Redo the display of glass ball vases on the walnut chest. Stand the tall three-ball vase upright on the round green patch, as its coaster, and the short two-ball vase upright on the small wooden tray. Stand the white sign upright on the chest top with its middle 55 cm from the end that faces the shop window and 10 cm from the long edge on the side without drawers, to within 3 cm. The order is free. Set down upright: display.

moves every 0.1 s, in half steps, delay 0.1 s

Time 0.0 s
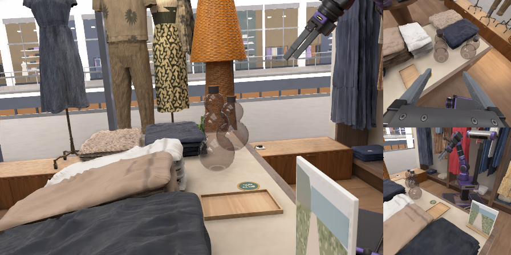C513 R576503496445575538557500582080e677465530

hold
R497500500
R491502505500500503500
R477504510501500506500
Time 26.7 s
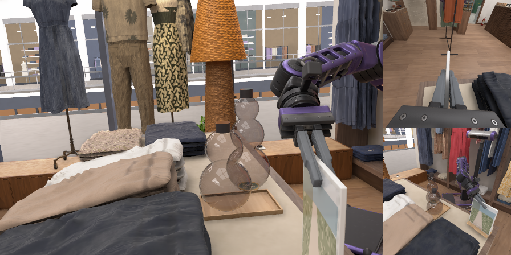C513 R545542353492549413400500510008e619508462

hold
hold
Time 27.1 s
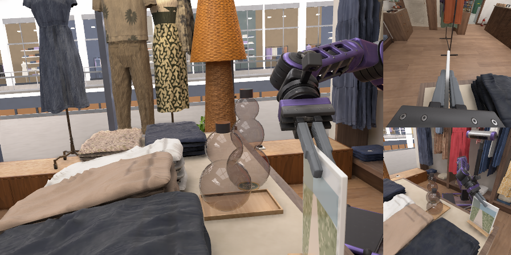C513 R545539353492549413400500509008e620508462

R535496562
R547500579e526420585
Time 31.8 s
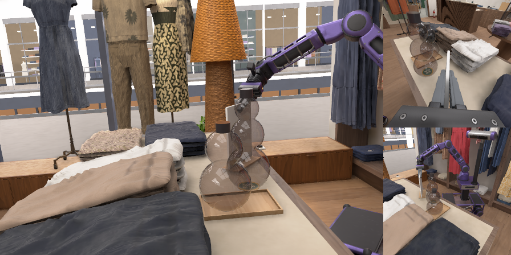C513 R537547523447549431421500561008e647480538

hold
R500498500
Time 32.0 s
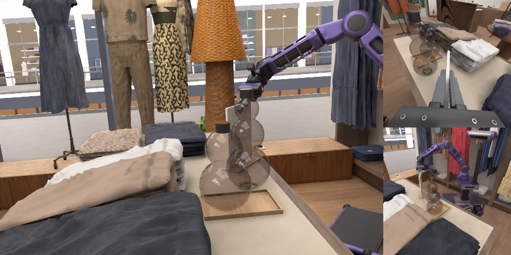C513 R537547523447549431421500561008e646480538

hold
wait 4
R502500501500500500524
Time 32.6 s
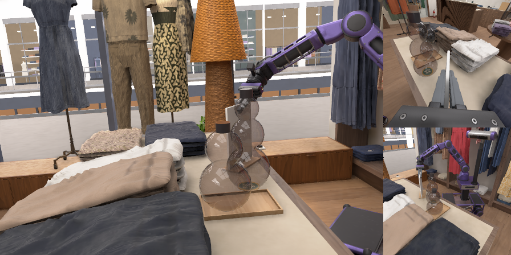C513 R537547523447549431421500561008e646480538

hold
hold
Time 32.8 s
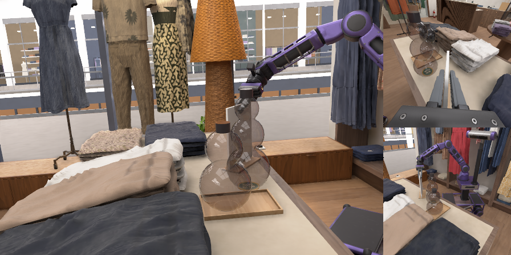C513 R537547523447549431421500561020e647480538

hold
R502492504500500500540
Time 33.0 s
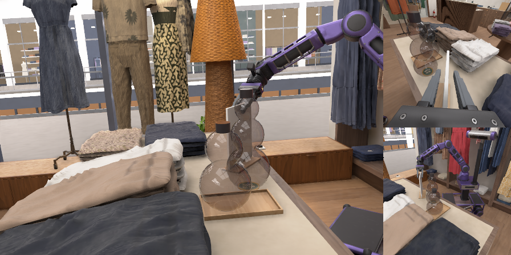C513 R537547523447549431421500561032e647480538

R508478509500500500540
R515460520500500500534
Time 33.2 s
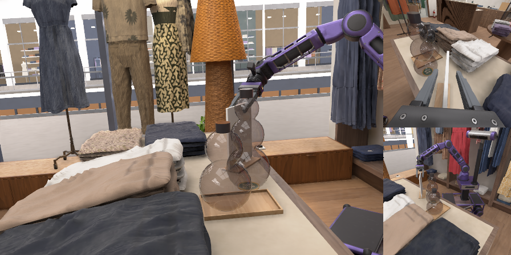C513 R538546524447549431421500561053e647480538

R523440529
R530432537
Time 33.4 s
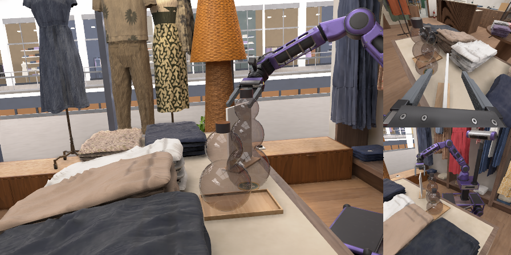C513 R540541526447549431421500561080e648479537

R533434542
R530448539
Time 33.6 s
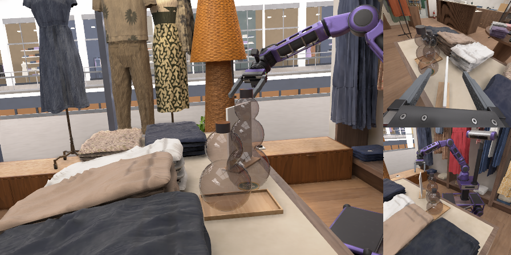C513 R543533531446549431421500561080e652477536

R523462529
R513478516
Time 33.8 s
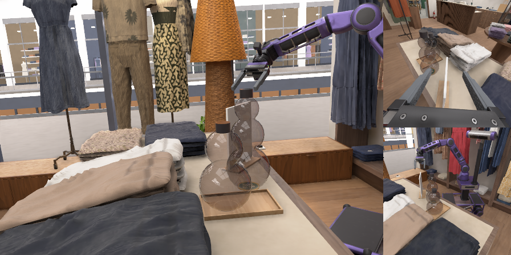C513 R546528535446549431421500561080e654475536

hold
hold
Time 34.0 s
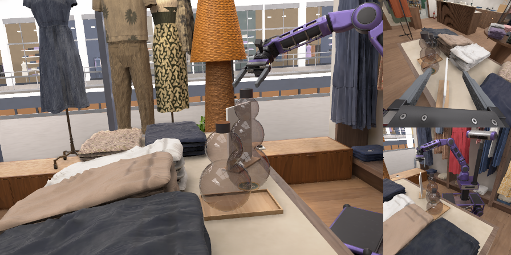C513 R547526536446549431421500561080e655475536

hold
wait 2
R500500500
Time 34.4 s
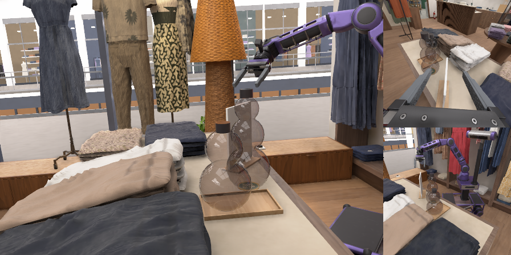C513 R547526536447549431421500561080e655475536

hold
hold
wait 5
